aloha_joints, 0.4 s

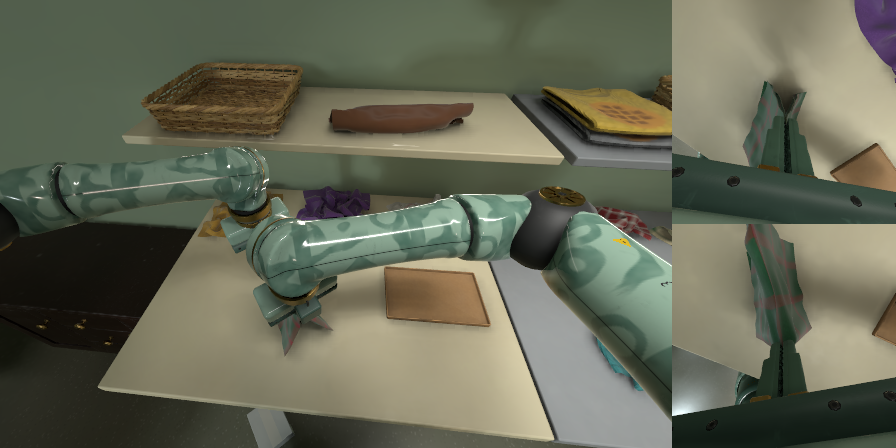R joints 85 -1 -94 105 102 -107 103, 345 90 972, 18 6 -98, 61 -79 6, 2. L joints 86 43 -91 108 110 -98 -48, 454 175 971, 5 -5 -100, 60 -80 7, 3. Torso joints 368. Base. Head 6 46. Camera 136 8 1406, 69 7 -72, 10 -100 0
[1.506, 0.754, -1.590, 1.888, 1.915, -1.706, -0.832, 0.03, 1.482, -0.015, -1.648, 1.829, 1.775, -1.865, 1.792, 0.02, 0.368, 0.000, 0.000, 0.000, 0.098, 0.800]

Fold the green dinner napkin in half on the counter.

[1.537, 0.799, -1.596, 1.919, 1.894, -1.679, -0.612, 0.03, 1.470, 0.035, -1.593, 1.811, 1.758, -1.866, 1.462, 0.02, 0.368, 0.000, 0.000, 0.000, 0.098, 0.801]
